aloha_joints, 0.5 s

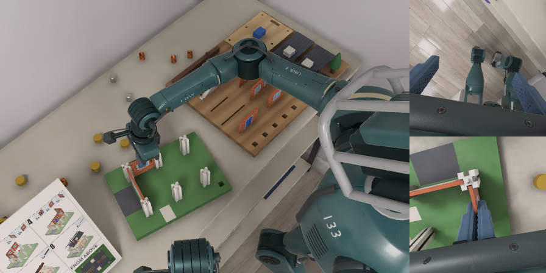R joints 83 33 -90 77 -95 75 4, 573 -164 80, 13 12 -98, 65 -76 0, 3. L joints 103 52 -79 123 -71 103 -106, 349 187 261, 0 0 -100, 0 -100 0, 110. Torso joints 370. Base. Camera 295 368 1114, 10 -53 -84, -98 -18 0
[1.790, 0.908, -1.371, 2.146, -1.248, 1.804, -1.851, 1.00, 1.452, 0.580, -1.574, 1.347, -1.661, 1.308, 0.068, 0.03, 0.370, 0.000, 0.000, 0.000]

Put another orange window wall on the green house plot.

[1.790, 0.908, -1.371, 2.146, -1.247, 1.804, -1.851, 1.00, 1.449, 0.580, -1.575, 1.347, -1.662, 1.305, 0.068, 0.18, 0.370, 0.000, 0.000, 0.000]
